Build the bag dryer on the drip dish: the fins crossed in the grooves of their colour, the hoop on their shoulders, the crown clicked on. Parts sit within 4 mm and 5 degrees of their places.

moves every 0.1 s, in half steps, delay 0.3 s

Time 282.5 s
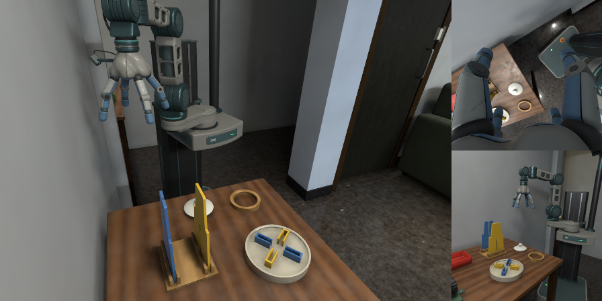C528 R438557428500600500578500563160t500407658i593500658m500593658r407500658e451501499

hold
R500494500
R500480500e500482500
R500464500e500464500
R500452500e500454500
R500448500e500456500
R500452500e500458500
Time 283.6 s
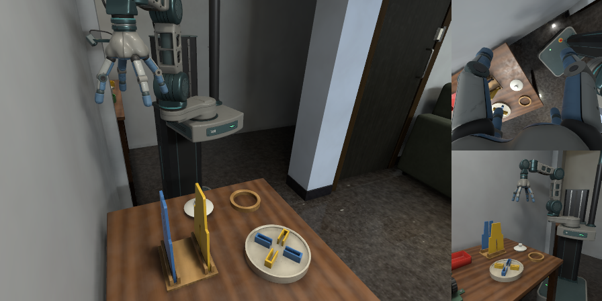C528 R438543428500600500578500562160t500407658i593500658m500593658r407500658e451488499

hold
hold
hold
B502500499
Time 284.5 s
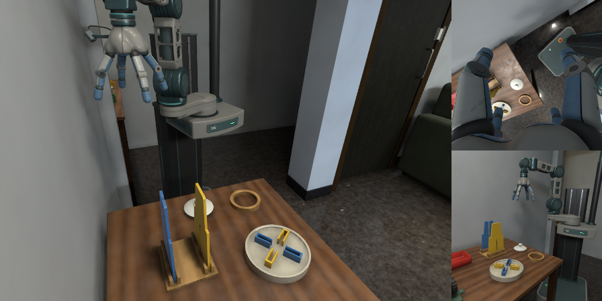C528 R438542427500600500578500562160t500407658i593500658m500593658r407500658e452486497

B552499483
B544499484
B532500489
B518500495
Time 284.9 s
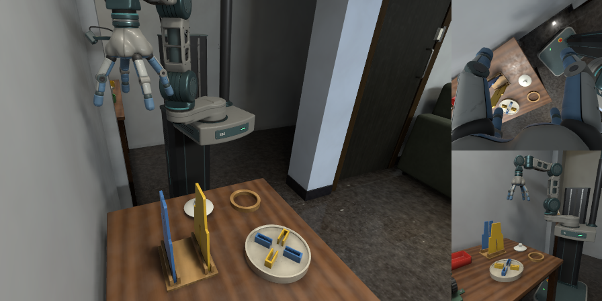C528 R446543410500600500582500558160t500407658i593500658m500593658r407500658e465486477

hold
hold
hold
R502500499
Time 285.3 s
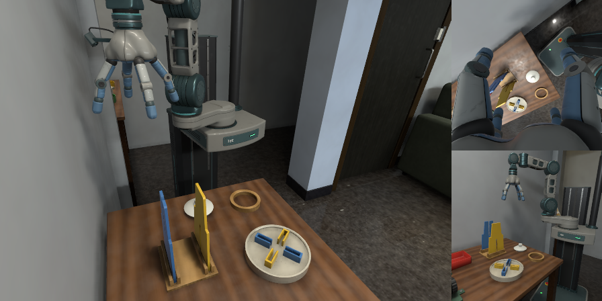C528 R450543401500600500583500555160t500407658i593500658m500593658r407500658e469486470

hold
hold
hold
R500500500500502500500t500501500i499500500m500499500r501500500
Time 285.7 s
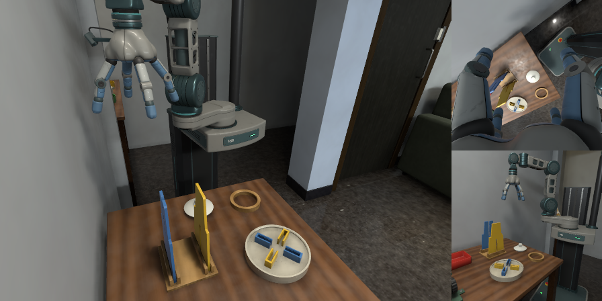C528 R450543401500600500583500555160t500407658i593500658m500593658r407500658e469486470

R501498496500512500500t500512500i488500500m500488500r512500500
R503496491500524500500
R505498484500532500500t500511499i489500499m500489499r511500499
R505502482500536500500t500511499i490500499m500490499r510500499
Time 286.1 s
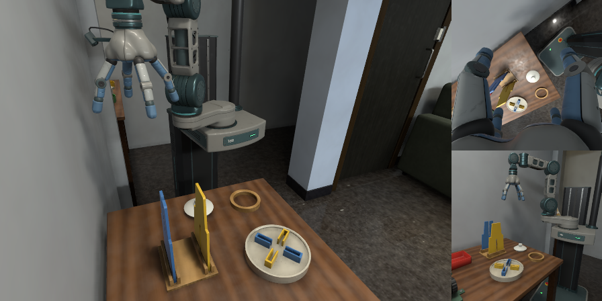C528 R450542401500600500584500554160t500408658i592500658m500592658r408500658e469486470

R506508477500538500500t500512500i489500500m500489500r511500500
R508512472500538500500t500512500i488500500m500488500r512500500
R511516467500538500500t500513500i488500500m500488500r512500500
R512520465500538500500t500512500i488500500m500488500r512500500
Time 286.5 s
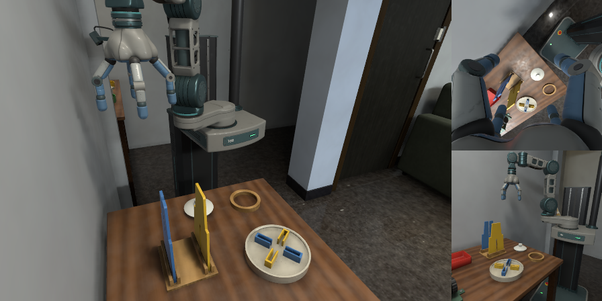C528 R450542399500600500594500535137t500423657i579500657m500579657r421500657e470486467

R515522460500538500500t500512500i488500500m500488500r512500500
R516524457500538500500t500512500i488500500m500488500r512500500
R518526457498536501500t500505500i488500500m500488500r512500500
R520528456498538501500t500505500i495500500m500495500r505500500
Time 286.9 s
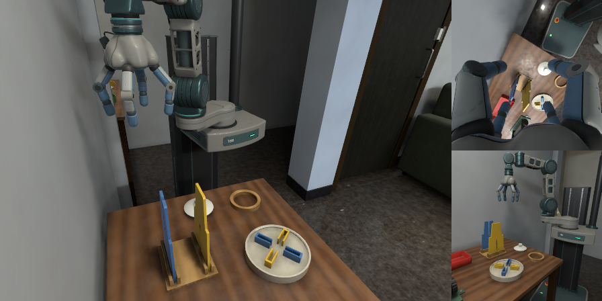C528 R453546391500600501600500504103t500441657i563500658m500563658r437500658e472487459

R521528454498538501500i495500500m500495500r505500500
R523530451500538500500t500507499i492500499m500492499r508500499
R523532451500538500500t500501500i497500500m500497500r503500500
R523532453498538501500
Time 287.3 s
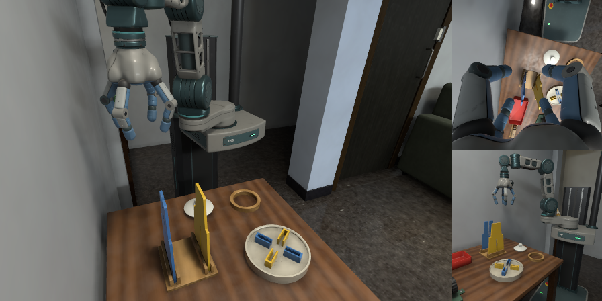C528 R456551383500600500598500479084t500449657i552500658m500552658r448500658e473487453

R523530453498538501500
R524530455498538501500
R524532455500538500500i501500500m500501500r499500500
R525530457498538501500
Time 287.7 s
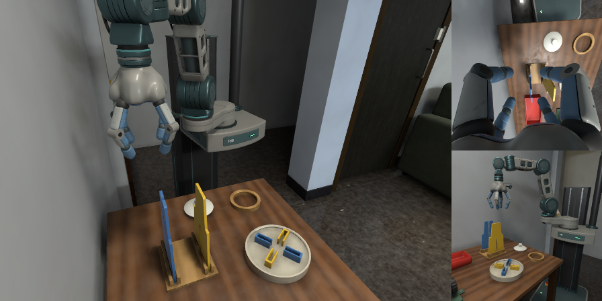C528 R462558371500600501586501450077t500452657i548500657m500548657r452500657e476490440

R522528462498538501500
R521526466498538499500
R518524469499538498500
R517522474500536500500
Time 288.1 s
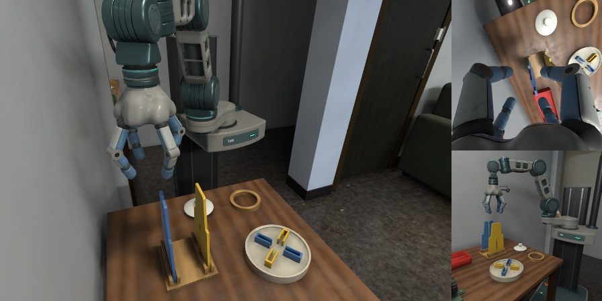C528 R467565362500600501569501427078t500451657i549500658m500549658r451500658e479493432

R514520479498532501500
R510518484498526501500
R504512493500516500500
R501504498
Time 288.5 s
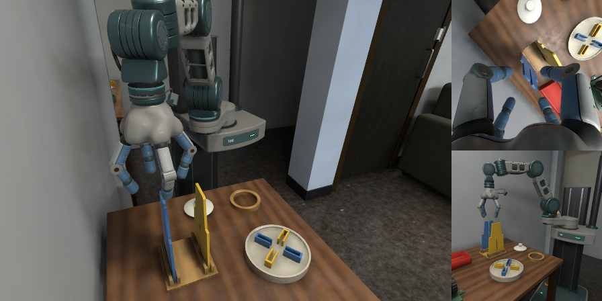C528 R470570356500600501546500411078t500451657i549500658m500549658r451500658e481496426

hold
hold
hold
R500510500
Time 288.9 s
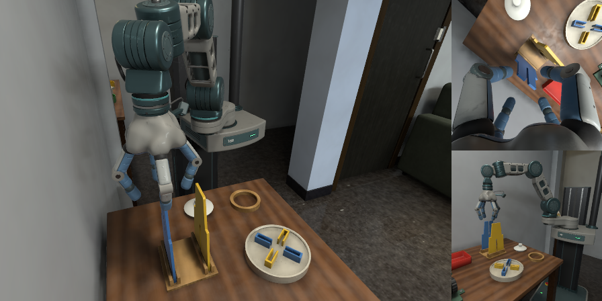C528 R471572354500600500537500407078t500451657i549500658m500549658r451500658e482497425

R501522502
R501534502
R501542502
R500538500
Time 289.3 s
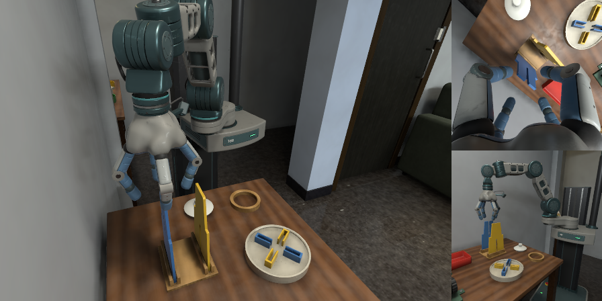C528 R471573354500600500537500407078t500451657i549500658m500549658r451500658e482497424

R500526500
R500512500
hold
hold
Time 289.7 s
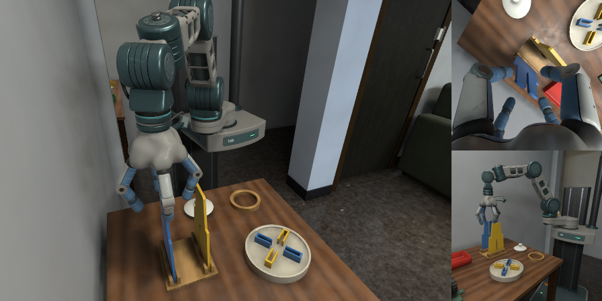C528 R471581354500600500538500407078t500451657i549500658m500549658r451500658e482498423

Rt500506500i494500500m500494500r506500500
Rt500512500i488500500m500488500r512500500
Rt500512500i488500500m500488500r512500500
Rt500512500i488500500m500488500r512500500
Rt500499500i488500500m500500499r512500500
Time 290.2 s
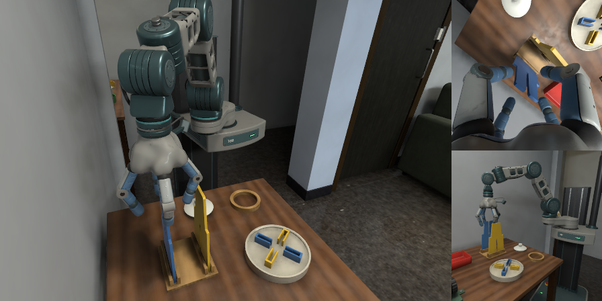C528 R471582354500600500538500407072t500455657i546500658m500546658r454500658e482498423

Ri488500500m500500499r512500500
R500502500i488500500r513500500
Ri487500500r513500500
Ri487500500r513500500
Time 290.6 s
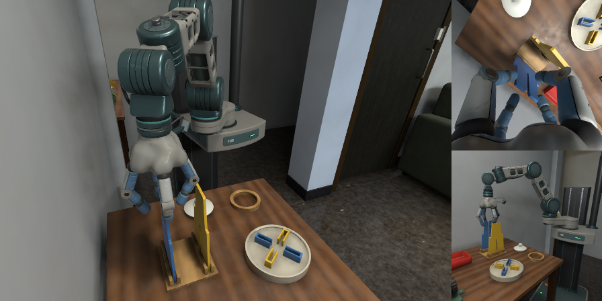C528 R471582354500600500538500407061t500461658i531500658m500541658r469500658e482498423

Rt500506498i495500497m500492498r505500497
Rt500515495i485500489m500478492r515500489
Rt500524491i475500481m500465485r525500481
R500496500t500525490i475500481m500462482r525500481
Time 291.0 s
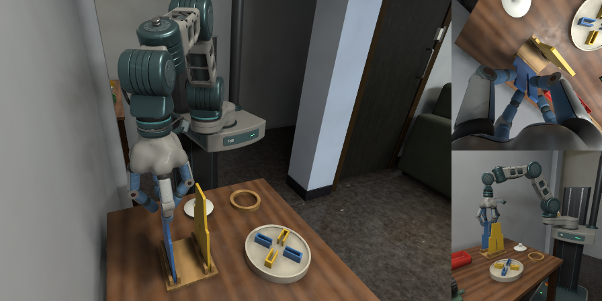C528 R471582354500600500538500407062t500460658i518500658m500541658r482500658e482498423

R500484500i481500487r520500486
R499470502i482500487
R497460509
R494456521
